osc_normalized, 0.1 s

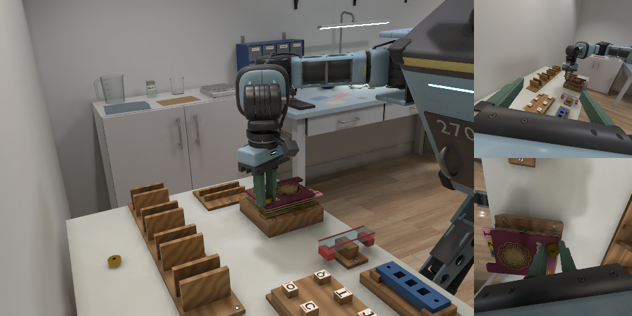R 534 -163 74, 0 0 -100, 93 36 0, 23. L 432 292 286, 47 -87 -13, -88 -45 -17, 110. Base. Camera 890 516 451, -37 -86 -35, -91 42 -6

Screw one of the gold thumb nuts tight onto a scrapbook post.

[0.000, 0.000, 0.000, -0.001, 0.000, -0.329, 1.00, 0.000, 0.000, 0.000, 0.000, 0.000, 0.000, -1.00, 0.000, 0.000, 0.000]
